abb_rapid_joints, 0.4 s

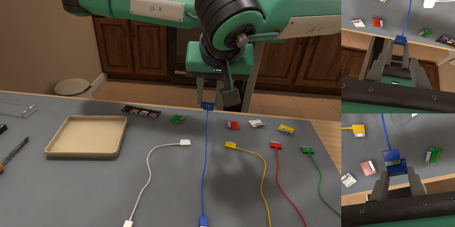R joints 88 42 -96 124 79 -84 86, 474 -141 74, 9 -1 -100, -6 -100 0, 34. L joints 87 -8 -85 50 117 -110 66, 558 -134 160, -60 -1 -80, 2 -100 0, 44. Torso joints 517. Camera 1005 -147 382, -82 -15 -56, -18 98 0
T_ROB_R: MoveAbsJ [87.6,41.6,-96.0,123.7,78.6,-84.4,86.4], vmax, fine, tool0;
T_ROB_R: g_MoveTo 34.0;
T_ROB_L: MoveAbsJ [87.1,-8.3,-84.9,49.6,117.1,-109.7,65.6], vmax, fine, tool0;
T_ROB_L: g_MoveTo 44.3;
Set_torso [516.9];

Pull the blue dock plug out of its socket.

T_ROB_R: MoveAbsJ [91.1,42.5,-95.5,125.4,78.0,-84.7,83.0], vmax, fine, tool0;
T_ROB_R: g_MoveTo 0.0;
T_ROB_L: MoveAbsJ [86.0,-7.1,-86.1,52.8,117.3,-107.5,66.7], vmax, fine, tool0;
Set_torso [518.2];
